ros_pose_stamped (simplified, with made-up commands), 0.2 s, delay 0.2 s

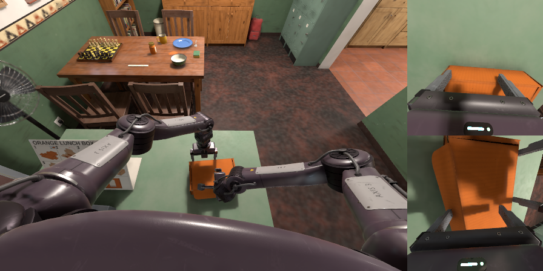R 372 -30 84, 41 8 -91, 89 19 42, 110. L 498 57 76, -9 -2 -100, 21 -98 0, 110. Base. Camera 128 9 851, 56 7 -83, 13 -99 0
right_pose: {position: {x: 0.3721, y: -0.0305, z: 0.0842}, orientation: {x: 0.615, y: 0.758, z: 0.165, w: 0.138}}
right_gripper: {position: 0.1100}
left_pose: {position: {x: 0.4975, y: 0.0566, z: 0.0761}, orientation: {x: 0.993, y: 0.107, z: -0.044, w: 0.006}}
left_gripper: {position: 0.1099}
base: {forward: 0.0000, left: 0.0000, turn_left: 0.000}

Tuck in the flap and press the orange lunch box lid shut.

right_pose: {position: {x: 0.3840, y: -0.0288, z: 0.0854}, orientation: {x: 0.613, y: 0.755, z: 0.177, w: 0.149}}
right_gripper: {position: 0.1096}
left_pose: {position: {x: 0.4929, y: 0.0572, z: 0.0722}, orientation: {x: 0.990, y: 0.097, z: -0.100, w: 0.006}}
